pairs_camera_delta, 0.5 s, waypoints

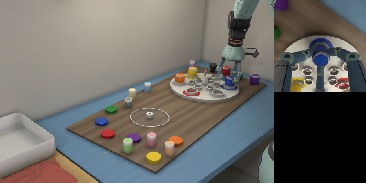R 402 -58 1526, -2 91 41, -63 31 -71, 35, tips 0 -25 145, 23 13 146, -22 13 146. Base. Camera 628, 1 -91 -41

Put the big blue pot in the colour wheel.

position x=+0 y=+7 z=+3 rotation rx=-0.3 ry=+0.2 rz=-0.2 grip=-1 thumb thumb_x=+0 thumb_y=-2 thumb_z=+0 index index_x=+1 index_y=+1 index_z=+0 middle middle_x=-1 middle_y=+1 middle_z=+0 | base forward=+0 left=+0 turn_left=+0.0
